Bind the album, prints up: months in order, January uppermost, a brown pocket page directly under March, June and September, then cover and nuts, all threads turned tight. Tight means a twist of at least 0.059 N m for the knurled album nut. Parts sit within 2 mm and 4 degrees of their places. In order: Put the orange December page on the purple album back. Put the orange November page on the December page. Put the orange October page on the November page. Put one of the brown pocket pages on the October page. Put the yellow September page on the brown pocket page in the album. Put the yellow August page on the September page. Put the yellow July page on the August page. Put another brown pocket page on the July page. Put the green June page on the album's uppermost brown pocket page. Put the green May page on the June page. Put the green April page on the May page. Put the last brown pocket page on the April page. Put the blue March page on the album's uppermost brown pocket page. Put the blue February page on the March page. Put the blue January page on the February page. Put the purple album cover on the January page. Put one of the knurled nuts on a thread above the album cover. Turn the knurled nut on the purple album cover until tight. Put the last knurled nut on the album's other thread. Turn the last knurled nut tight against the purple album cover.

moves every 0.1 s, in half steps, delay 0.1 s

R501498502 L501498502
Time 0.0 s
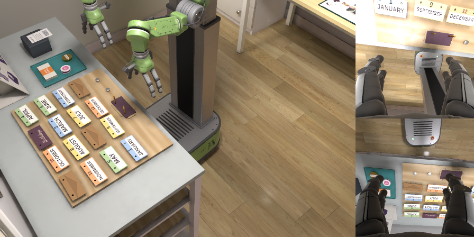C549 R412756593500600500568500427126t518426647i518574647m482574647r482426647e449718656 L467766527500600500432500573126t518574647i518426647m482426647r482574647e515723584

Le499506498
R501500502
L501500502
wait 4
B500500501
B502502506
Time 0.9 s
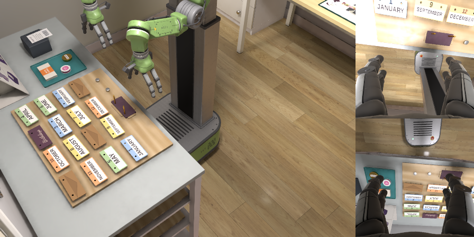C549 R412756593500600500568500427126t518426647i518574647m482574647r482426647e449718656 L467766527500600500432500573126t518574647i518426647m482426647r482574647e515724584

B504504515
B506506525
B508508535
B510511543
B512514551
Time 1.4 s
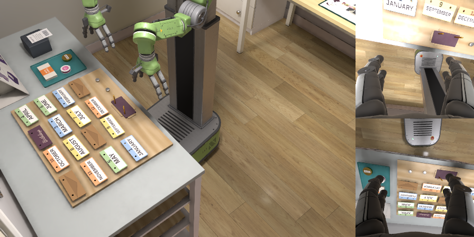C549 R416756584500600500573500432126t518426647i518574647m482574647r482426647e447718649 L475766522500600500427500568126t518574647i518426647m482426647r482574647e518724581

B514515558
B515517565
B516518570
B517519574
B518520577
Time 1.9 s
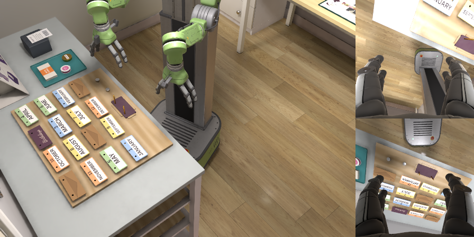C549 R431756555500600500587500450126t518426647i518574647m482574647r482426647e447718626 L503766508500600500413500550126t518574647i518426647m482426647r482574647e532724576

B518521579
B518521580
B518521580
B518520578
Le499516498 B518520576
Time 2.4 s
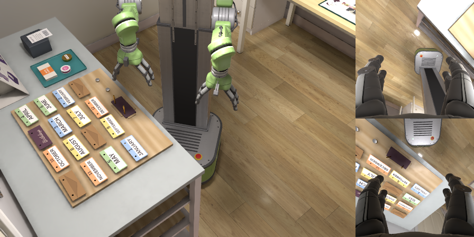C549 R460757523500600500598500479126t518426647i518574647m482574647r482426647e454718596 L543766500500600500402500521126t518574647i518426647m482426647r482574647e550724574

B517519572
B515517566
B514515561
B513514553
B511512546
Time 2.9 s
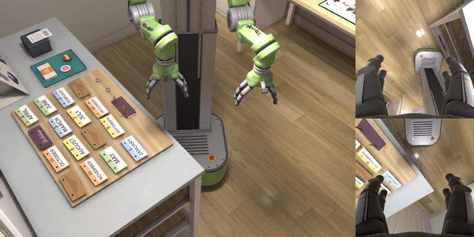C549 R496756503500600500600500507126t518426647i518574647m482574647r482426647e471718569 L582766504500600500400500493126t518574647i518426647m482426647r482574647e569725577

B509509537
Le501514497 B507507529
B504505520
B502503510
Le501514497
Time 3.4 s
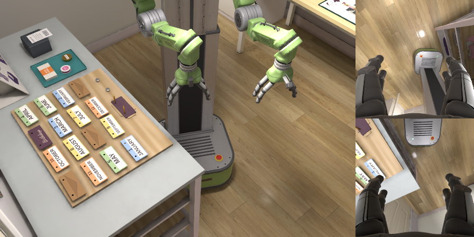C549 R511756498500600500598500518126t518426647i518574647m482574647r482426647e477718562 L597766508500600500402500482126t518574647i518426647m482426647r482574647e574726579

Le501514497
Le501514497
hold
hold
hold
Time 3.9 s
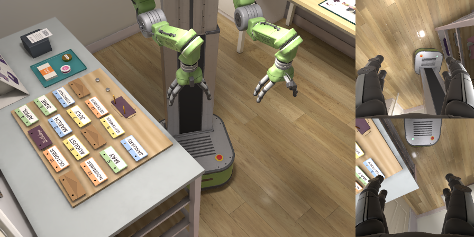C549 R511756498500600500598500519126t518426647i518574647m482574647r482426647e478718562 L597766509500600500402500481126t518574647i518426647m482426647r482574647e574726579

hold
hold
hold
R499504503 L499502503
R499514503e500516500 L499514503e500516500
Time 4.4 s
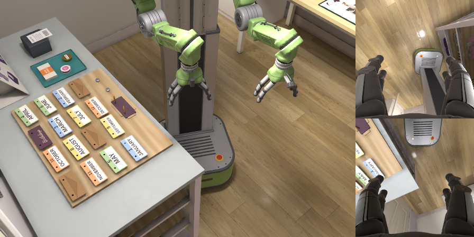C549 R512757498500600500598500519126t518426647i518574647m482574647r482426647e478719562 L597766508500600500402500481126t518574647i518426647m482426647r482574647e574726579

R498528501e500530500 L498528501e500530500
R498542501e500540500 L500542500e500540500
R501552502e500548500 L500550500e500546500
R499550503e500548500 L499548503e500548500
R498544501e500546500 L499544503e500546500
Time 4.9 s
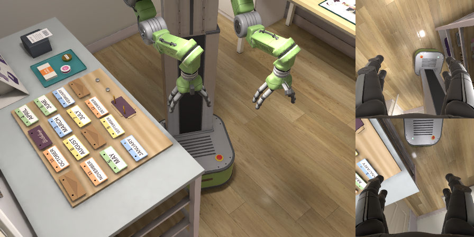C549 R512769498500600500598500519126t518426647i518574647m482574647r482426647e477730562 L597778508500600500402500481126t518574647i518426647m482426647r482574647e574737579

R498542501e500544500 L499542503e500544500
R499542503e500544500 L499544503e500544500
R499540503e500544500 L499542503e500544500
R499542503e500544500 L499542503e500544500
R499542503e500544500 L498542501e500544500
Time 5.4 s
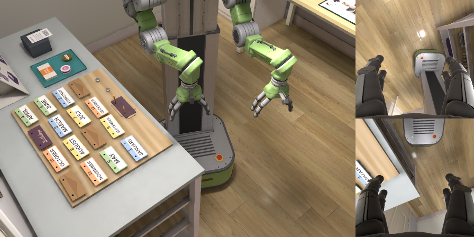C549 R511781498500600500598500519126t518426647i518574647m482574647r482426647e477742562 L597790509500600500402500481126t518574647i518426647m482426647r482574647e574749579

R499536503e500538500 L498536501e500540500
R500524500e501528497 L501522502e501530497
L501508502
R499500503
hold
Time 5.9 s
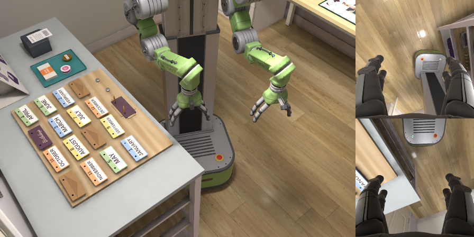C549 R512786497500600500598500519126t518426647i518574647m482574647r482426647e478748562 L597795508500600500402500481126t518574647i518426647m482426647r482574647e574755578

hold
hold
R487504482t500503500i500497500m500497500r500503500
R473508460t500509500i500491500m500491500r500509500e508512474
R458510439500496500500t500512500i500488500m500488500r500512500
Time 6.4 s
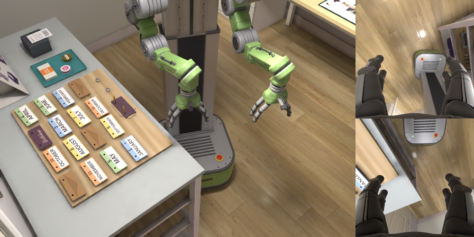C549 R510787495500600500598500519126t518428647i518572647m482572647r482428647e478748561 L597795508500600500402500481126t518574647i518426647m482426647r482574647e574755578

R445514425500494500500t500510500i500489500m500489500r500511500
R435512422498492501500t500507500i500489500m500489500r500511500
R424512428498492501500t500506500i500489500m500489500r500511500
R414508446498492501500t500505500i500489500m500489500r500511500
R403506464498492501500t500506500i500489500m500489500r500511500
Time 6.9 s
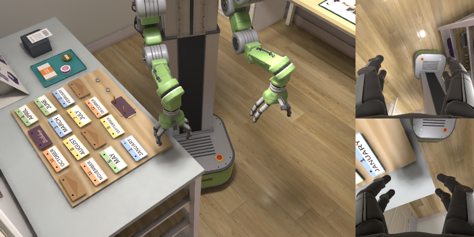C549 R490790474500600501597500526093t518444647i518552647m482552647r482448647e479749547 L597796508500600500402500481126t518574647i518426647m482426647r482574647e574756578

R396504479497492499500t500507500i500490500m500490500r500510500
R395502494498492501500t500508500i500496500m500496500r500504500
R394500504497490502500t500509500i500496500m500496500r500504500
R394498512498490501500t500498500i500499500m500499500r500501500
R396498520499492503500t500506500i500483498m500483498r500517498
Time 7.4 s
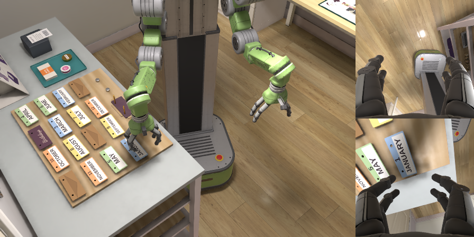C549 R464791472501600500594499533074t518454647i518544647m482544647r482456647e474749545 L597795508500600500402500481126t518574647i518426647m482426647r482574647e574756578

R399500528499492503500t500500499i500499500m500499500r500501500
R400500535499492503500t500505500r500498500
R401498541501492502500e482502508
R404500546501492502500t500503500e481508507
R407500551501492502500e483502510
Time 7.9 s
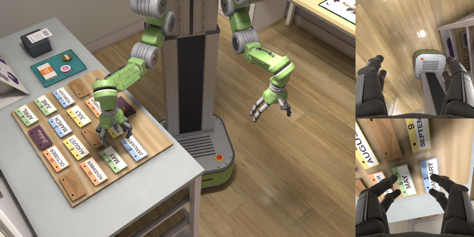C549 R434791482501600500591499541069t518457647i518542647m482542647r482458647e467748548 L597795508500600500402500481126t518574647i518426647m482426647r482574647e575756578

R416500562501492502500e488498519
R427502574499492503500e494506526
R443506586499492503500e507510535
R455508595501492502500e513512539 Le500498500
R468506601501492502500e523512540 Le500496500
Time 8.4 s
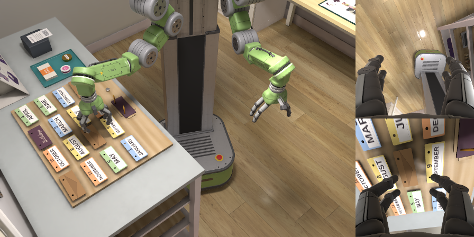C549 R416792500500600499588500547068t518458647i518542647m482542647r482458647e466749554 L597795508500600500402500481126t518574647i518426647m482426647r482574647e575756578

R476508604503492501500e530508540
R481510603503492501500
R482510605501492502500
R481508603500492500500
R482508601502492499500
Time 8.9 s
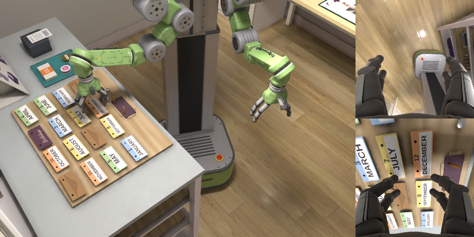C549 R409795531500600498584501555068t518458647i518542647m482542647r482458647e476750565 L597795508500600500402500481126t518574647i518426647m482426647r482574647e574756578

R484508581503494501500
R489506557
R494502529
R498500508
hold
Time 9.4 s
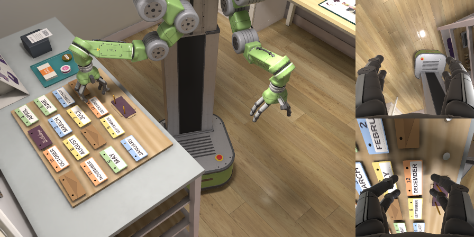C549 R406796543500600499582501557068t518458647i518542647m482542647r482458647e478750566 L597795508500600500402500481126t518574647i518426647m482426647r482574647e574756578

hold
hold
hold
hold
R504520491500498500500
R508542482
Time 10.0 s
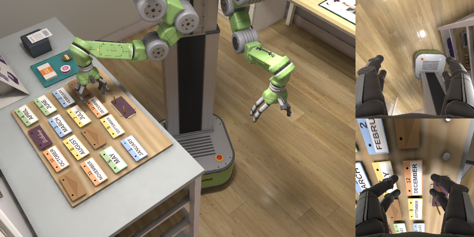C549 R406797543500600500582500557068t518458647i518542647m482542647r482458647e478750566 L597795508500600500402500481126t518574647i518426647m482426647r482574647e574756578

R508548482500498500500
R506544487500496500500
R503528494
R502508499
hold
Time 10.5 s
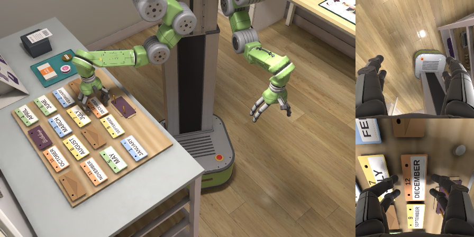C549 R408807539500600500581500559068t518458647i518542647m482542647r482458647e479755567 L597795508500600500402500481126t518574647i518426647m482426647r482574647e574756578

hold
hold
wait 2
R500512500
R501522502
R501522502
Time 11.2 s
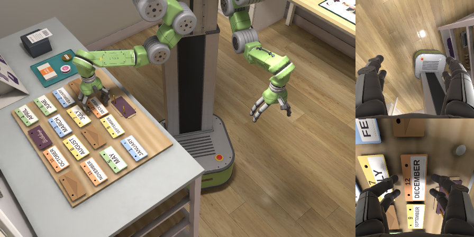C549 R408808539500600500581500559068t518458647i518542647m482542647r482458647e479756567 L597795508500600500402500481126t518574647i518426647m482426647r482574647e574756578

R498514501
R498508501
hold
hold
hold
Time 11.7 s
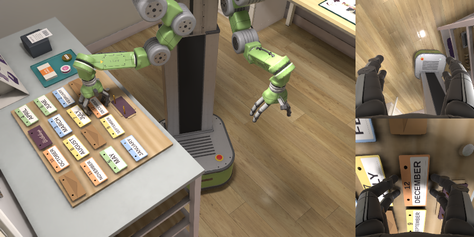C549 R408812539500600500581500559068t518458647i518542647m482542647r482458647e479757567 L597795508500600500402500481126t518574647i518426647m482426647r482574647e574756578

hold
R501498502
R502498503
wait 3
Rt500506500i500495500m500495500r500505500
Rt500511500i500489500m500489500r500511500
Rt500502500i500497500m500497500r500503500
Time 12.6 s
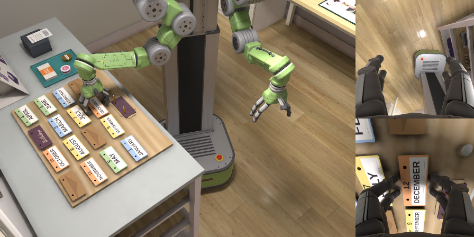C549 R408811540500600500581500559067t518459647i518541647m482541647r482458647e479757567 L597795508500600500402500481126t518574647i518426647m482426647r482574647e574756578

Rt500502499i500496499m500496499r500504499
Rt500502499i500497499m500497499r500502499
Ri500496499m500496499r500504499
Rt500503500
hold
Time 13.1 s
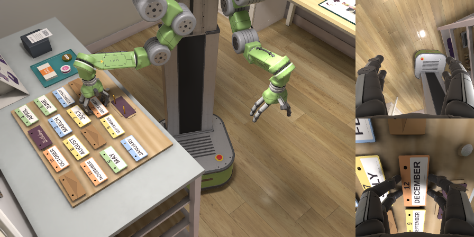C549 R408811540500600500581500559055t518465646i518535646m482535646r482464646e479757567 L597795508500600500402500481126t518574647i518426647m482426647r482574647e574756578

R500492500r500503500
R501476502
R503456498
R508434493
R524436477500498500500e502482503
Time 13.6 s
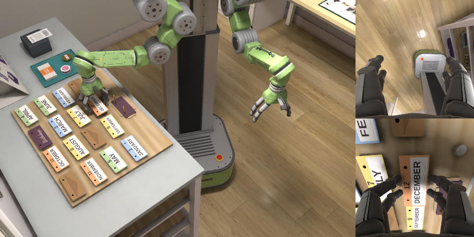C549 R408806539500600500581500559054t518465646i518535646m482535646r482465646e479755567 L597795508500600500402500481126t518574647i518426647m482426647r482574647e574756578

R548460454e510494510
R554482446e511498512
R544494456e506500510
R528500472e503502505
R512500489e501502502
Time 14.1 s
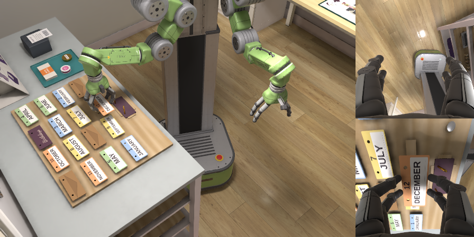C549 R419797529499600500580500560054t518465646i518535646m482535646r482465646e482753569 L597796508500600500402500481126t518574647i518426647m482426647r482574647e574756578

Re500500500
hold
hold
hold
hold
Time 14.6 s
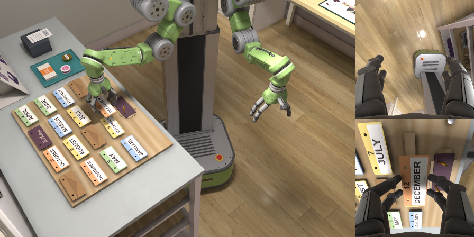C549 R420797527500600500580500560054t518465646i518535646m482535646r482465646e482753569 L597796508500600500402500481126t518574647i518426647m482426647r482574647e574756578

hold
R518500515
R538500529500498500500e538506526 Le500498500
R560502544
R572502553
R563500549
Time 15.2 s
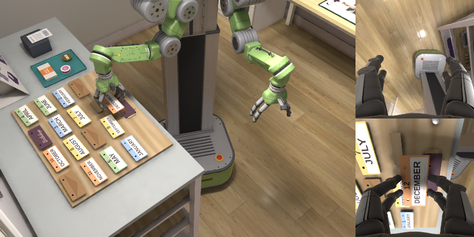C549 R430797534499600500580500560054t518465646i518535646m482535646r482465646e490754575 L597796508500600500402500481126t518574647i518426647m482426647r482574647e574756578

R545502534
R523502517
R506502506
hold
hold
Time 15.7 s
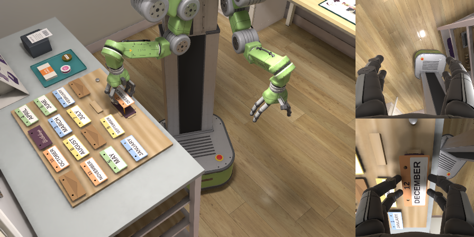C549 R438797540500600500580500560054t518465646i518535646m482535646r482465646e500756581 L597796508500600500402500481126t518574647i518426647m482426647r482574647e574756578

hold
hold
R501502502500498500500
R499504503
R498510501
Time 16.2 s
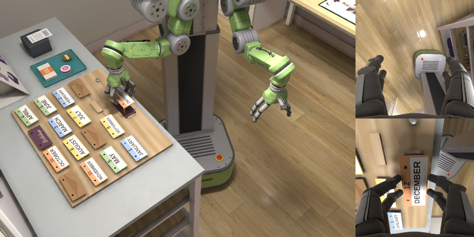C549 R438798540500600500579500561054t518465646i518535646m482535646r482465646e500756581 L597796509500600500402500481126t518574647i518426647m482426647r482574647e574756578

R498516501
R500518500
R500518500
R501522502
R501526502
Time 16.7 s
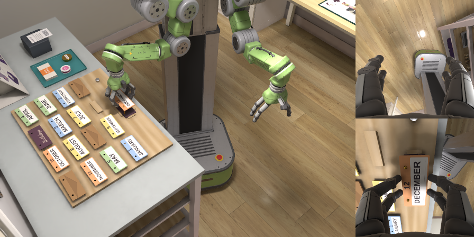C549 R438803540500600500579500561054t518465646i518535646m482535646r482465646e500759582 L597796508500600500402500481126t518574647i518426647m482426647r482574647e574756578

R498528501
R498530501
R498530501
R500528500
R501516502
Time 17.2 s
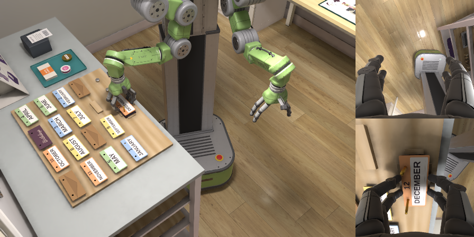C549 R438810540500600500579500561054t518465646i518535646m482535646r482465646e501762582 L597796508500600500402500481126t518574647i518426647m482426647r482574647e574756578

hold
hold
Rt500501500i500499500m500499500r500502500
Rt500501500i500500501m500500501r500501500
Rt500499500i500501500m500501500r500499500
Rt500498500i500502500m500502500r500498500
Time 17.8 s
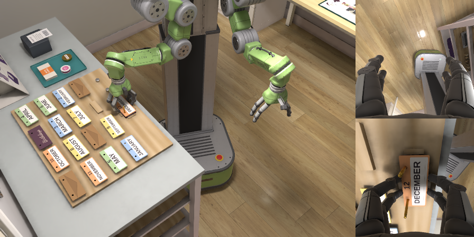C549 R438811540500600500579500561055t518465646i518535647m482535646r482465646e501762582 L597796508500600500402500481126t518574647i518426647m482426647r482574647e574756578

Rt500497500i500503500m500503500r500497500
Rt500497500i500504500m500504500r500497500
Rt500495500i500506500m500507500r500495500
Ri500507500m500507500
Ri500504500m500504500
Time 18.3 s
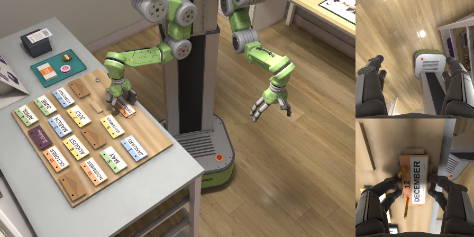C549 R438812541500600500579500561063t518461646i518539647m482539647r482461646e501762582 L597796508500600500402500481126t518574647i518426647m482426647r482574647e574756578

Ri500501500m500501500
Ri500499500m500499500
hold
R498486501
R498464501
R492442493
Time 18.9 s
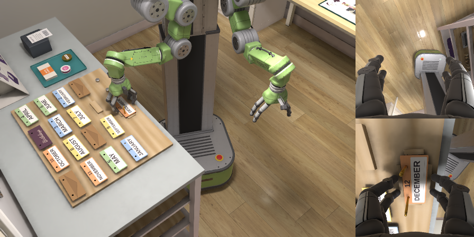C549 R438809541500600500579500561068t518458646i518542647m482542647r482458646e501762582 L597796508500600500402500481126t518574647i518426647m482426647r482574647e574756578

R476428482
R453438462
R434470441
R433494423
R448504410
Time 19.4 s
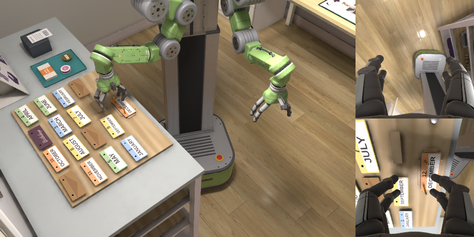C549 R427796530500600500579500561068t518458646i518542647m482542647r482458646e488757574 L597796509500600500402500481126t518574647i518426647m482426647r482574647e574756578

R467508399e434498450
R483510394e446492450
R491512392e449498444
R494514393
R493512391
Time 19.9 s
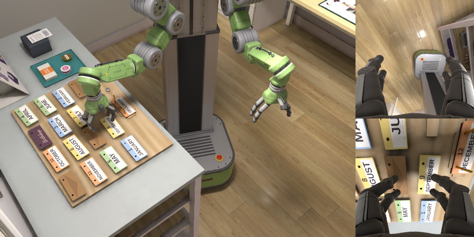C549 R420799499500600501579499561068t518458646i518542647m482542647r482458646e467757555 L597796508500600500402500481126t518574647i518426647m482426647r482574647e574755579

R491512392
R491512392
R492512394
R494512393
R494512393
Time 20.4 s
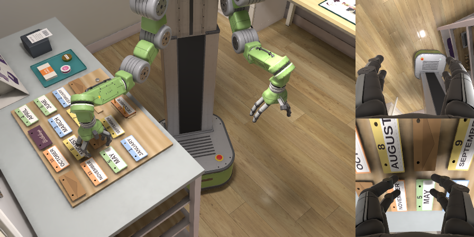C549 R417803470500600502579499561068t518458646i518542647m482542647r482458646e456756533 L597795508500600500402500481126t518574647i518426647m482426647r482574647e574755579

R494514409496502500500
R495518436
R498516464
R502508487
hold
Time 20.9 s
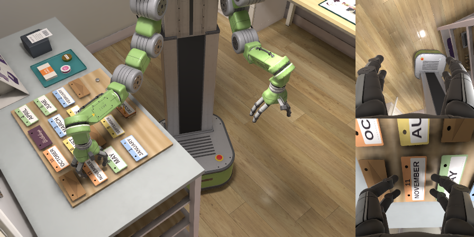C549 R416807454501600501580499561068t518458646i518542647m482542647r482458646e452753521 L597796508500600500402500481126t518574647i518426647m482426647r482574647e574755579

hold
hold
hold
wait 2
R500512500
R502522499
